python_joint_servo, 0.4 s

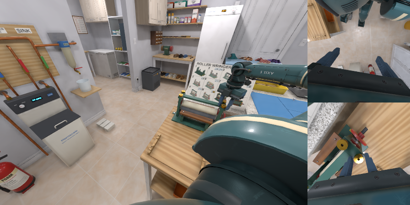R joints 52 117 -67 89 -74 79 74, 217 -661 198, 1 0 -100, -99 17 -1, 35. L joints 153 38 -101 114 -34 97 -106, 260 124 447, 0 0 -100, 0 100 0, 110. Torso joints 418. Base. Head -39 34. Camera 98 -55 544, 64 -51 -57, -62 -78 0
right.servo_j([0.915, 2.036, -1.161, 1.554, -1.286, 1.383, 1.294])
right.gripper.move(0.035)
left.servo_j([2.674, 0.667, -1.771, 1.984, -0.590, 1.702, -1.847])
left.gripper.move(0.110)
torso.move(0.418)
base.move(0.000, 0.000, 0.000)
head.move(-0.674, 0.601)

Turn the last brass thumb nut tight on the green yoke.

right.servo_j([0.907, 2.058, -1.094, 1.549, -1.273, 1.448, 1.290])
left.servo_j([2.674, 0.668, -1.771, 1.985, -0.590, 1.702, -1.847])
